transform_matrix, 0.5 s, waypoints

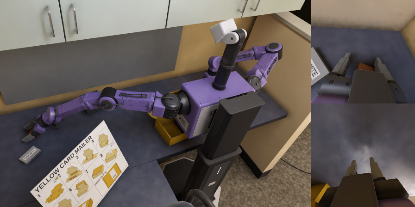R 359 -239 71, 0 0 -100, 1 -100 0, 40. L 394 910 23, 17 76 -63, 98 -21 0, 74. Base. Camera -629 744 1188, 61 -36 -71, -42 -90 11
right matrix: 1.000 0.006 -0.001 0.359 0.006 -1.000 -0.004 -0.239 -0.001 0.004 -1.000 0.071; gripper: 0.040
left matrix: 0.129 0.978 0.165 0.394 0.616 -0.210 0.759 0.910 0.777 0.003 -0.630 0.023; gripper: 0.074
base: 0.000 0.000 0.000

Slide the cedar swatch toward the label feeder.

right matrix: 1.000 0.006 -0.001 0.359 0.006 -1.000 -0.004 -0.239 -0.002 0.004 -1.000 0.071
left matrix: 0.143 0.979 0.148 0.385 0.683 -0.206 0.701 0.875 0.716 0.000 -0.698 0.023; gripper: 0.066
